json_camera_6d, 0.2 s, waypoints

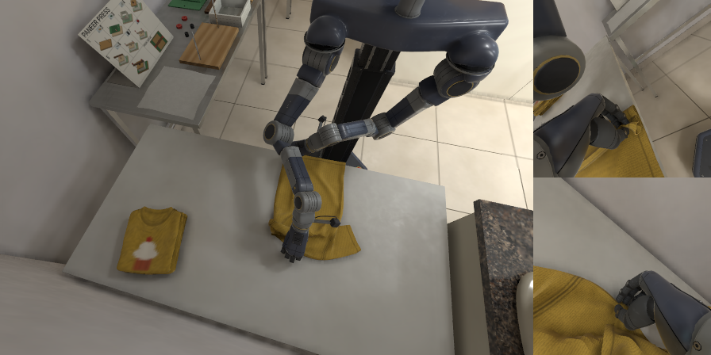R 114 270 900, 3 44 90, -30 86 -41, 5, tips 16 40 121, 21 59 124, 4 63 124, -13 61 122, -28 63 109. L 122 -88 1066, 3 44 90, 98 14 -10, 0, tips 15 -42 123, 22 -56 125, 4 -56 124, -12 -51 121, -28 -53 109. Base. Camera 943, -3 -44 -90
{"right": {"position": [0.114, 0.270, 0.900], "rotation": [0.953, 0.259, -0.155, -0.301, 0.860, -0.413], "gripper": 0.005, "thumb": [0.016, 0.040, 0.121], "index": [0.021, 0.059, 0.124], "middle": [0.004, 0.063, 0.124], "ring": [-0.013, 0.061, 0.122], "little": [-0.028, 0.063, 0.109]}, "left": {"position": [0.122, -0.088, 1.066], "rotation": [0.171, -0.887, 0.429, 0.985, 0.140, -0.102], "gripper": 0.000, "thumb": [0.015, -0.042, 0.123], "index": [0.022, -0.056, 0.125], "middle": [0.004, -0.056, 0.124], "ring": [-0.012, -0.051, 0.121], "little": [-0.028, -0.053, 0.109]}, "base": [0.000, 0.000, 0.000]}

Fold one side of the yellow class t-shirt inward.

{"right": {"position": [0.114, 0.270, 0.901], "rotation": [0.953, 0.259, -0.155, -0.301, 0.861, -0.410], "gripper": 0.000, "thumb": [0.016, 0.044, 0.120], "index": [0.021, 0.056, 0.124], "middle": [0.004, 0.062, 0.124], "ring": [-0.013, 0.059, 0.122], "little": [-0.028, 0.061, 0.109]}, "left": {"position": [0.122, -0.088, 1.066], "rotation": [0.171, -0.887, 0.429, 0.985, 0.140, -0.103], "gripper": 0.000, "thumb": [0.017, -0.052, 0.119], "index": [0.021, -0.049, 0.123], "middle": [0.004, -0.054, 0.123], "ring": [-0.012, -0.051, 0.121], "little": [-0.028, -0.053, 0.109]}, "base": [0.000, 0.000, 0.000]}
